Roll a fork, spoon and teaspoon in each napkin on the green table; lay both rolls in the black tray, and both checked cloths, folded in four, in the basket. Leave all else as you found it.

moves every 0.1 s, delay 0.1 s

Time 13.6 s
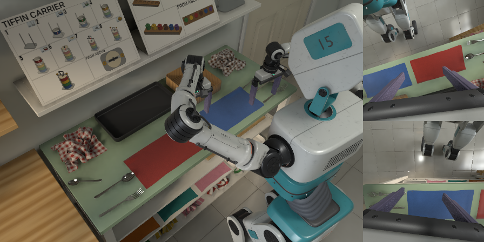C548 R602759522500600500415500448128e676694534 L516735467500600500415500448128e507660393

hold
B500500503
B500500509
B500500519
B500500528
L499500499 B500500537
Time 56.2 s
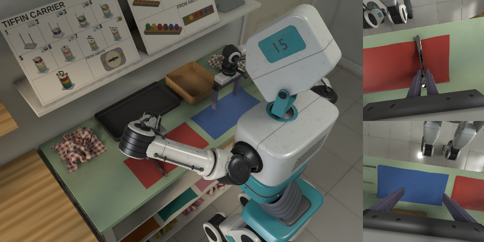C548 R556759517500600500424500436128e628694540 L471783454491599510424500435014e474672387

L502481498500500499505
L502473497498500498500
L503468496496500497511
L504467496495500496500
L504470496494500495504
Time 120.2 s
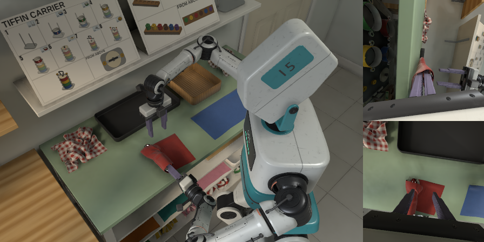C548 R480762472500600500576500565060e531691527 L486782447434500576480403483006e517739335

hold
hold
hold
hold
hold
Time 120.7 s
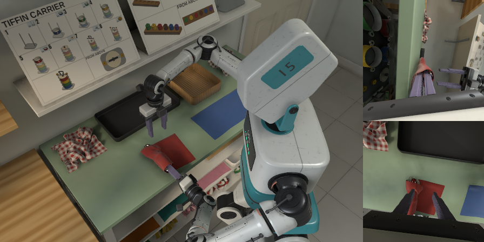C548 R480762472500600500576500565060e531691527 L486782446434500575480403483006e517739335

hold
hold
hold
hold
hold
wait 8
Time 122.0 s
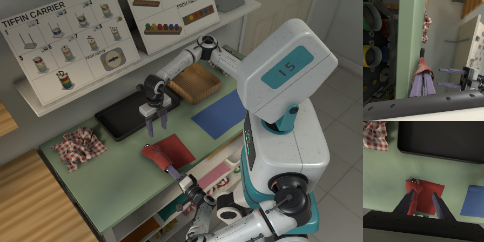C548 R480762472500600500576500565060e531691527 L486782446434500575480403483006e517739335

hold
hold
hold
hold
hold
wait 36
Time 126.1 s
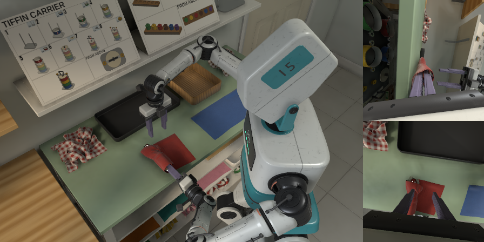C548 R480762472500600500576500565060e531691527 L486782446434500575480403483006e517739335

hold
hold
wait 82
L500500500498501502500
L500500500496501505500
L500500500493500508500
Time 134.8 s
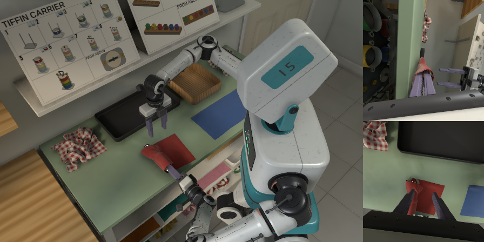C548 R480762472500600500576500565060e531691527 L486782447435500576481403484006e517739335

L500500500491500511500
L500500500490500512500
L500500500489500513500
L500500500489499513500
L500500500489500513500
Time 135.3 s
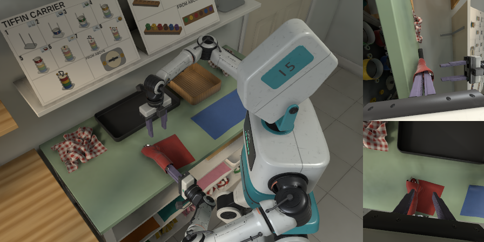C548 R480762472500600500576500565060e531691527 L486782447435500576501400501006e516737336

L500500500489500513500
L500500500489500513500
L500500500489500512500e496493507
L500500500489500512500
L500500500488500512500
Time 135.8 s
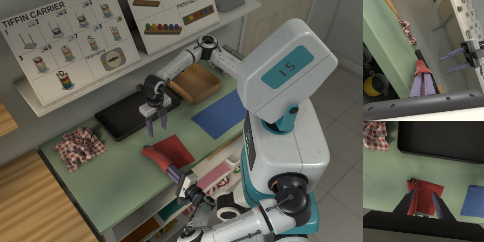C548 R480762472500600500576500565060e531691527 L486782447435500576526406521006e514735339

L499501499488499513500
L500501500489499512500e494491512
L500501500490500511500e489480524
L500500500492500509500e489477528
L499500499494499506500e493483523
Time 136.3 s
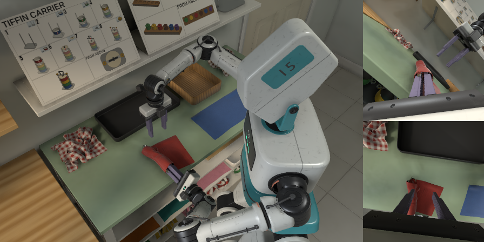C548 R480762472500600500576500565060e531691527 L486782447435500576547421539006e511729345

hold
hold
hold
hold
hold
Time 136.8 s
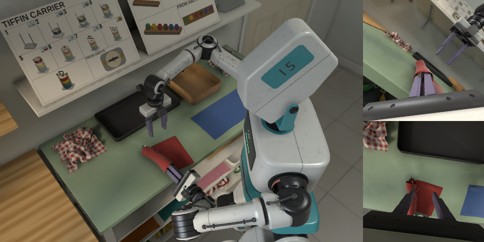C548 R480762472500600500576500565060e531691527 L486782447435500576550425543006e509725351

hold
hold
hold
hold
hold
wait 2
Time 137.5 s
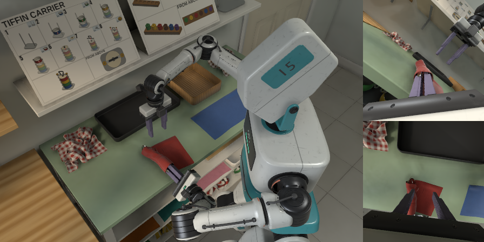C548 R480762472500600500576500565060e531691527 L486782447435500576550425543006e509725351

hold
hold
hold
hold
hold
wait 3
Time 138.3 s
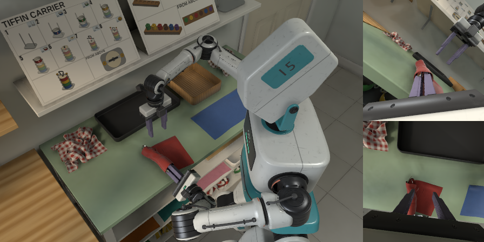C548 R480762472500600500576500565060e531691527 L486782447435500576550425543006e509725351

hold
L500501500
L500502500
L500502500
L500502500499500500500
L500502500
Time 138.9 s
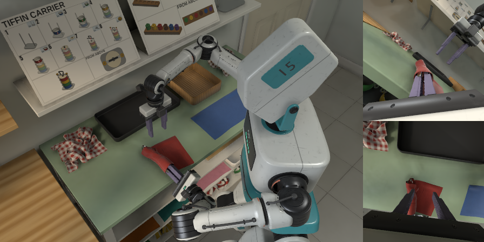C548 R480762472500600500576500565060e531691527 L486782447435500576550425543006e509725351

hold
hold
hold
hold
hold
L500501499500500500510
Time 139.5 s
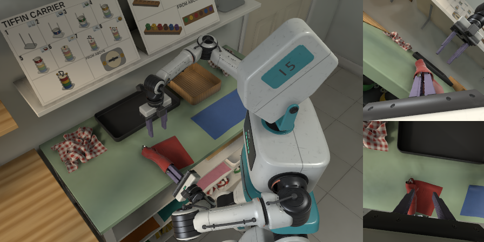C548 R480762472500600500576500565060e531691527 L486783447435500576551426543006e509725351

L500501499500500500506
hold
hold
hold
hold
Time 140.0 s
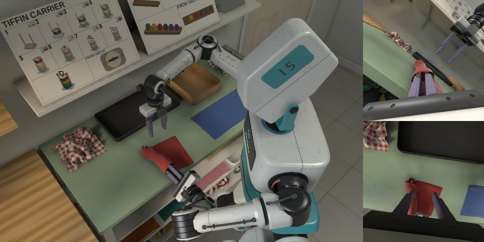C548 R480762472500600500576500565060e531691527 L486782447435499576551425543011e509725351

hold
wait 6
L500501499
L501501498
L503501496
L504501494
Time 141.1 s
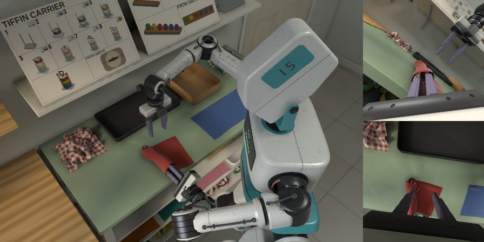C548 R480762472500600500576500565060e531691527 L486783446435500576551425543012e509725351

L505501494e499497500
L505501495
L505501495
L504501495
L504501496
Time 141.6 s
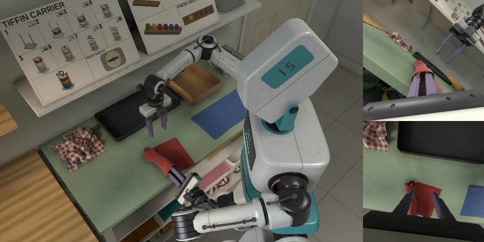C548 R480762472500600500576500565060e531691527 L488783443435500576551426543012e509725350

L503501497
hold
hold
hold
R499504493
R499508485500500500505
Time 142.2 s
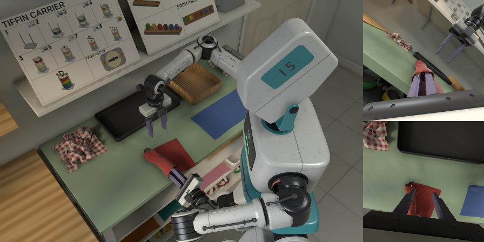C548 R480762472500600500576500565060e531691527 L489783443435500576551426543012e509725350

R499514474
R499518466501499500507
R499520465
R500521469
R500522479
